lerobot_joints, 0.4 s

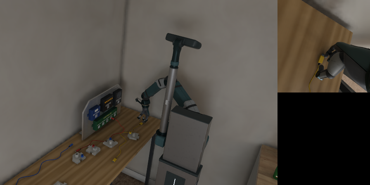R joints -63 55 83 51 88, 277 497 847, -60 14 -79, 68 -42 -60, 21, tips 17 22 107, 17 72 108, 7 44 74. Torso joints 671. Base. Camera -1477 -300 2020, 82 40 -42, 48 -87 11
{"j1.pos": -62.7, "j2.pos": 54.7, "j3.pos": 83.3, "j4.pos": 51.0, "j5.pos": 87.9, "grip.pos": 22, "thumb_x.pos": 16.7, "thumb_y.pos": 21.9, "thumb_z.pos": 106.7, "index_x.pos": 16.5, "index_y.pos": 72.0, "index_z.pos": 108.1, "middle_x.pos": 6.6, "middle_y.pos": 43.9, "middle_z.pos": 74.1, "t1.pos": 670.9, "forward.pos": 0.0, "left.pos": 0.0, "turn_left.pos": 0.0}

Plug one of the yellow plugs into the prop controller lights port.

{"j1.pos": -63.3, "j2.pos": 57.6, "j3.pos": 77.8, "j4.pos": 60.3, "j5.pos": 104.1, "grip.pos": 22, "thumb_x.pos": 16.8, "thumb_y.pos": 21.8, "thumb_z.pos": 106.6, "index_x.pos": 16.0, "index_y.pos": 72.8, "index_z.pos": 108.0, "middle_x.pos": 6.6, "middle_y.pos": 43.9, "middle_z.pos": 74.2, "t1.pos": 671.0, "forward.pos": 0.2, "left.pos": 0.0, "turn_left.pos": 0.0}
